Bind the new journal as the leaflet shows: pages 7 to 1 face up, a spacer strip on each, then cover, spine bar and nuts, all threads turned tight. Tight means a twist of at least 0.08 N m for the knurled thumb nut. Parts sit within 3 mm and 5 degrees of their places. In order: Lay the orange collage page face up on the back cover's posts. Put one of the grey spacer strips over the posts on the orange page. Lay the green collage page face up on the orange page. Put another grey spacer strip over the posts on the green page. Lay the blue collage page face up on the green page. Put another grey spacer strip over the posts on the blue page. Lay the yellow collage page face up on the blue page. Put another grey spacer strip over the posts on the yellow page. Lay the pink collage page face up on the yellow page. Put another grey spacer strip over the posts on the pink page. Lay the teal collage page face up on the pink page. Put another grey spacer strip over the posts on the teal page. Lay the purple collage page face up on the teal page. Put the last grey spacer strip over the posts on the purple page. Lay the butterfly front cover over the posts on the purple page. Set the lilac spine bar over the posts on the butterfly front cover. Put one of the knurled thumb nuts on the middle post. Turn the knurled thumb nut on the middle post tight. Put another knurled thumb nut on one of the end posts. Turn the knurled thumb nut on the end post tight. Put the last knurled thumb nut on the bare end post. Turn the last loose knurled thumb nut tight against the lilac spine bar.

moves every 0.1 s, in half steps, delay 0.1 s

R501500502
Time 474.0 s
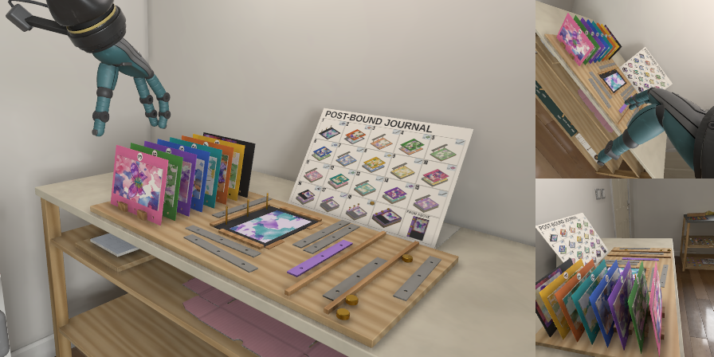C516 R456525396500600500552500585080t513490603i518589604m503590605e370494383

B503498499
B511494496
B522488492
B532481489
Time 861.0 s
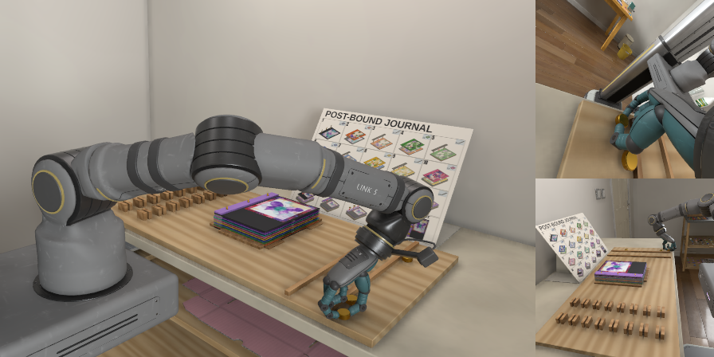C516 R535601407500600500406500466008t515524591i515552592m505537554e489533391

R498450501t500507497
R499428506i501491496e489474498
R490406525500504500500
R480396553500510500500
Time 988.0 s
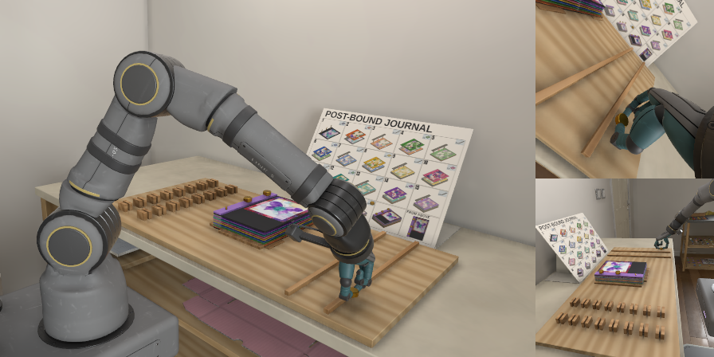C516 R541596417500600499565500576008t515525590i515552592m506538553e459513413

R455418562500458500500
R439446587500442500500
R431476599501432502500
R426492607501428502500
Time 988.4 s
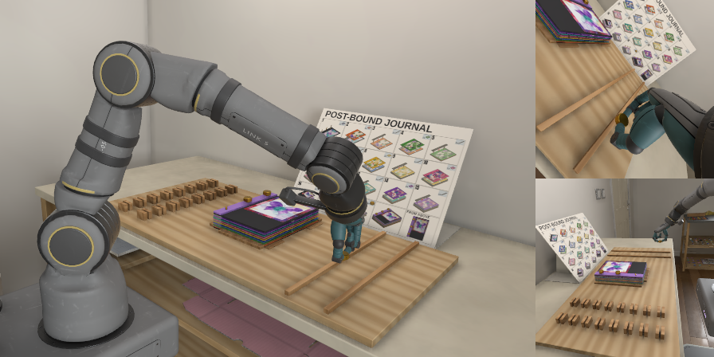C516 R536583425501600499550500587008t515525590i515552592m506538553e452510413

R423500609501426502500
R423502609500426500500i502492496
R423502609500426500500t500506498
R423502609499426503500
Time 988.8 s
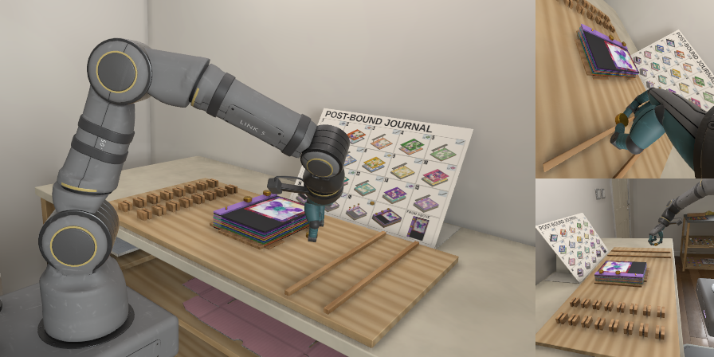C516 R524582443501600500511500599008t515525590i515552592m506538553e450509415

R421500610499426503500
R423500609501426502500
R423500609501426502500
R423502609501426502500
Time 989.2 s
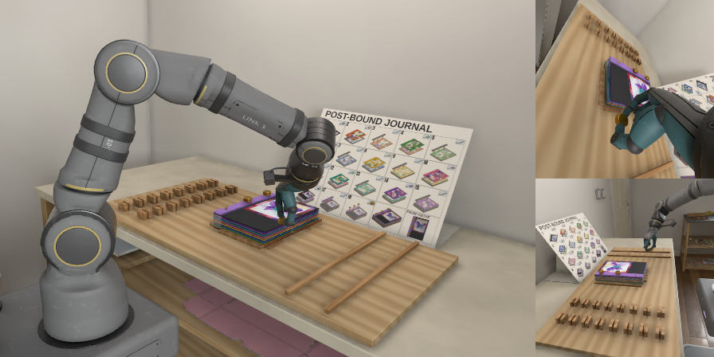C516 R511582460501600499471501596008t515524590i516552592m506538553e450510419

R423502609500426500500
R423502609500426500500
R423502609500426500500
R423500609501426502500
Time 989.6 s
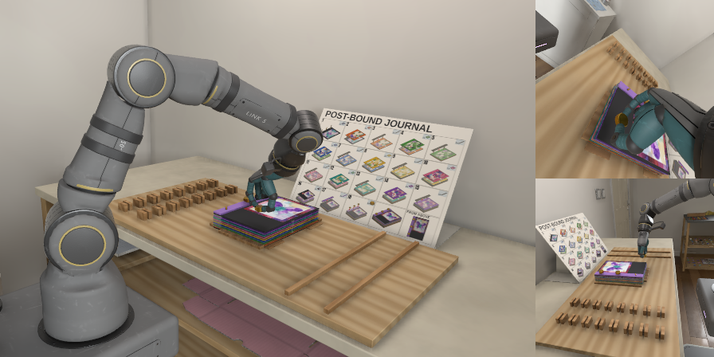C516 R499583478501600499434501576008t515524590i516552592m506538553e453511424

R425510605501428502500
R429530600501434502500
R444538579500448500500
R465528549500468500500
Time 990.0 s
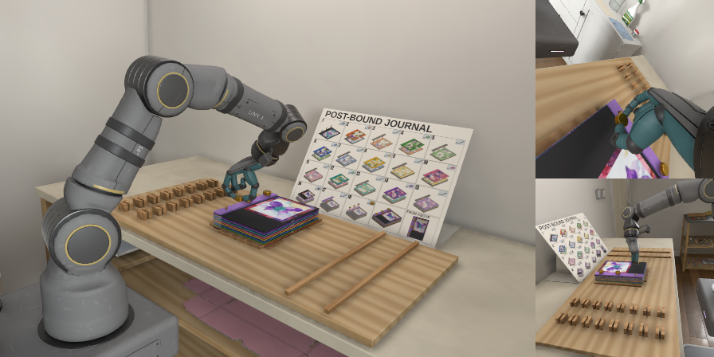C516 R487584495500600499410500544008t515524590i516552592m506538553e458516434

hold
hold
hold
R500500500
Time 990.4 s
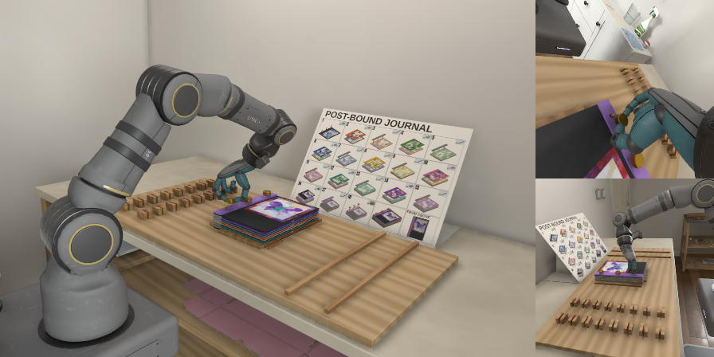C516 R482588501500600499405501531008t515524590i516552592m506538553e460519438

hold
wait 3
R495502492
R489504486
R488504484503500501500
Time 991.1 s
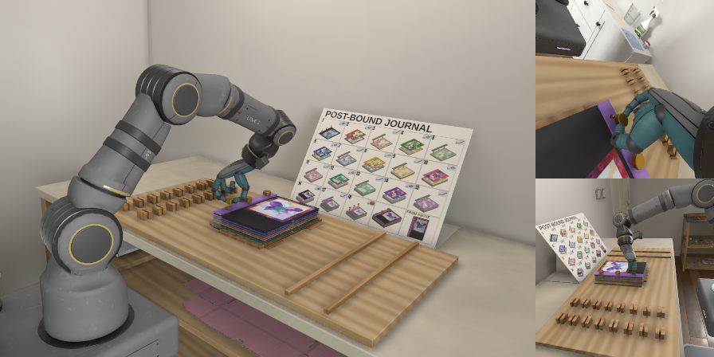C516 R482588501500600499405500531008t515524590i516552592m506538553e460519438

R490504488
R495506492
R500506496
R501506497
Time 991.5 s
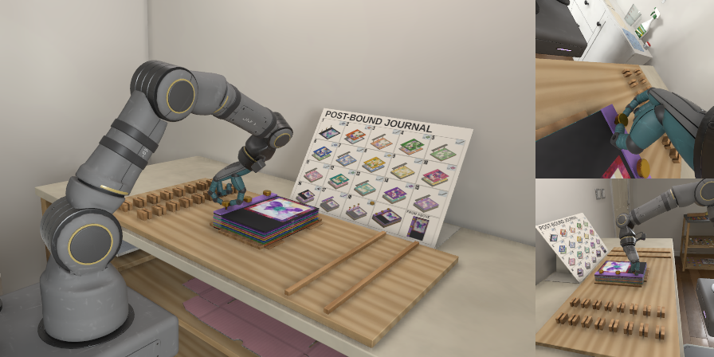C516 R480589499500600501405500531008t515524590i516552592m506538553e459518436

R502506499t502506498
hold
R502504499
hold
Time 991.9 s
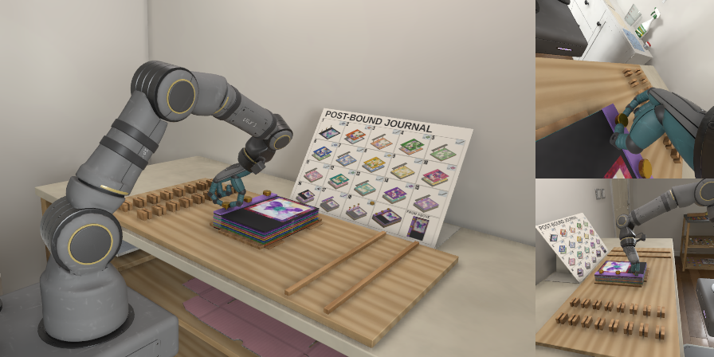C516 R480590499500600501405500531008t516524591i516552592m506538553e459518436

Rt501508497i501491496
hold
hold
R502502499498542501500
